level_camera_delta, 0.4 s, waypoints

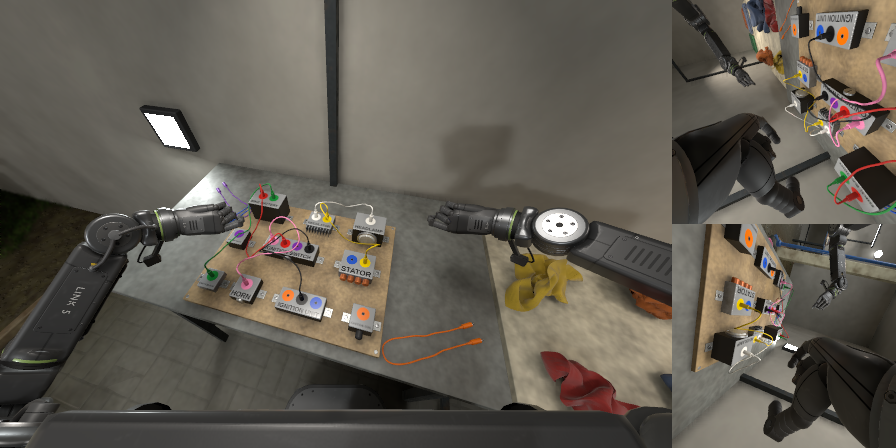R 258 402 364, -13 50 86, -99 -1 -15, 31, tips 13 9 91, 13 70 92, 5 36 62, -8 34 55, -18 32 50. L -261 400 363, 13 50 86, -99 -1 15, 32, tips 12 -9 91, 13 -70 92, 6 -37 62, -8 -34 55, -18 -32 50. Base. Head 0 50. Camera 621, 0 77 64, 100 0 0

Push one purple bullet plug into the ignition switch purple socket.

R496500501500500500501t500500500i500500500m500500499r500500500l500500500 L497501501500500500501t500500500i500500500m500500500r500500499l500500500 B514553500 E499500
